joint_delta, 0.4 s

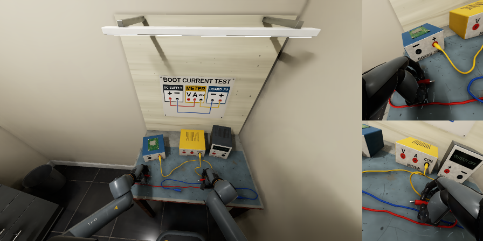R joints -21 14 -32 106 -11 -42 50, 419 -107 3, 3 31 -95, 99 -14 -1, 0, tips 17 33 107, 25 54 109, 6 44 69, -13 40 61. L joints -16 47 -37 107 -8 -35 83, 418 234 3, 6 -30 -95, -96 -27 2, 0, tips 17 -33 107, 25 -56 109, 6 -44 68, -13 -41 60. Torso joints 784. Base. Camera 133 6 744, 73 5 -69, 7 -100 0

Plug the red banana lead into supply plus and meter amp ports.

R494510497564511447491500t501505498i499494497m500500496r500501496 L494544509568530463503500t501495498i500504498m500500496r500499497 B500500500
